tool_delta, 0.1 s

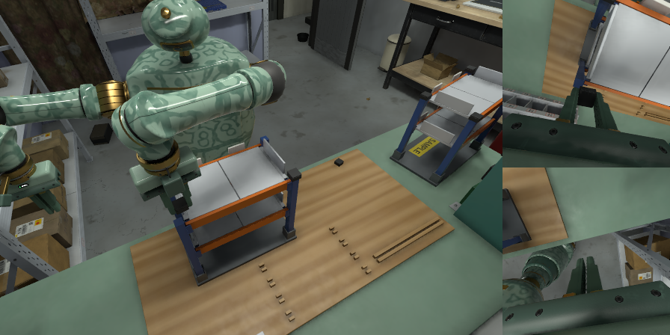R -514 521 396, 0 100 0, -90 0 -44, 4. L -170 446 338, 1 100 1, 85 -1 52, 26. Base. Camera 813, -3 71 70, 100 5 0

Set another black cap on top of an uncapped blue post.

R500499500500500500503 L497484513501500510474 B500500500
